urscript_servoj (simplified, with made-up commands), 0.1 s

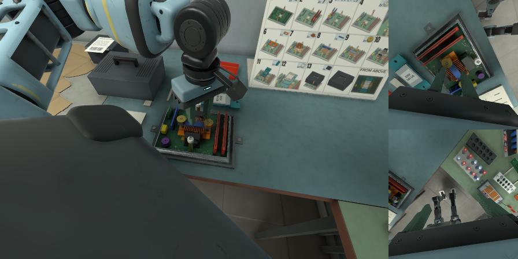R joints 152 42 -72 109 -55 115 -101, 387 -192 316, 0 0 -100, 0 -100 0, 110. L joints 137 56 -95 129 99 -90 -32, 405 228 85, 0 0 -100, -97 25 0, 35. Torso joints 309. Base. Head 43 54. Camera 198 50 400, 43 40 -81, 69 -73 0
right: servoj([2.6456, 0.7289, -1.2542, 1.9021, -0.9568, 2.0121, -1.7646])
right: rq_move(0)
left: servoj([2.3836, 0.9800, -1.6594, 2.2538, 1.7338, -1.5730, -0.5551])
left: rq_move(173)
set_torso([0.309])
set_base([0.000, 0.000, 0.0000])
set_head([0.7548, 0.9410])

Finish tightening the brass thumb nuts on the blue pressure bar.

right: servoj([2.6451, 0.7294, -1.2543, 1.9017, -0.9575, 2.0124, -1.7656])
left: servoj([2.3802, 1.0979, -1.6532, 2.3257, 1.7288, -1.5918, -0.5983])
set_base([0.000, 0.000, 0.0006])
